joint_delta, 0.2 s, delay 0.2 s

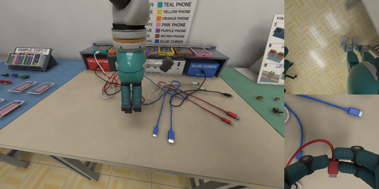R joints 73 65 -79 131 76 -78 -51, 317 -185 65, 0 0 -100, -69 72 0, 7, tips 0 -12 129, 12 10 129, -12 15 131. L joints -3 145 30 86 -36 101 -69, 346 331 490, 0 0 -100, 0 -100 0, 126, tips 0 75 145, 12 -74 147, -12 -74 147. Torso joints 487. Base. Head -46 39. Camera 168 -61 255, 54 -56 -63, -72 -70 0

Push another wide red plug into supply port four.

R471517542493510482870493t500515490i500489494m500485492 E501500
